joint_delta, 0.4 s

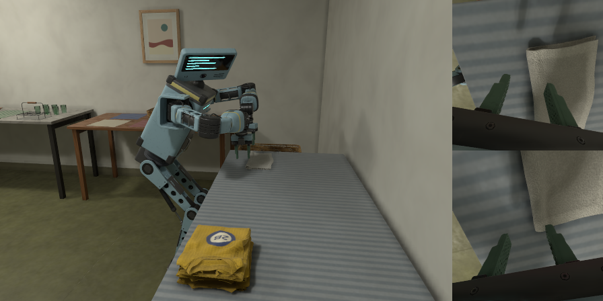R joints 115 53 -92 128 80 -86 -15, 417 -209 849, 6 0 -100, 100 1 6, 52. L joints 130 16 -104 110 -88 76 -16, 426 12 867, 5 -1 -100, 94 -32 5, 51. Torso joints 364. Base. Camera 603 -1878 1388, -16 94 -29, 99 16 -1

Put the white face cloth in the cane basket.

R517526518468545483440510 L499472526437536526318506 B500500500
